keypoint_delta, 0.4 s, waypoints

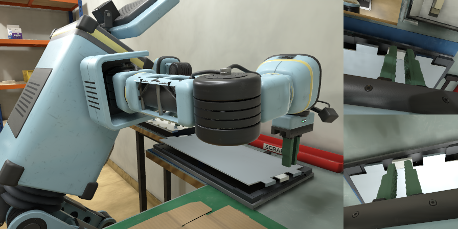R 291 248 560, -2 100 -2, -81 -3 -58, 14. L 29 245 952, -2 100 -2, 82 3 58, 14. Base. Camera 332, 0 22 98, 100 2 0

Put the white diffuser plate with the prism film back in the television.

R507544495491502493491499493 L505545497490501495491498495 B500500500
